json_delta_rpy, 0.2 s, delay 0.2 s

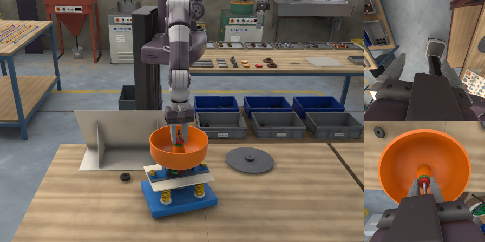R 183 -667 261, 0 0 -100, 88 47 0, 29. L 400 300 481, 0 0 -100, 0 -100 0, 94. Base. Camera 443 -1801 914, -19 87 -45, 97 22 2

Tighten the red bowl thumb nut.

{"right": {"position": {"x": 0.2, "y": 0.2, "z": 1.4}, "grip": 0.44}}
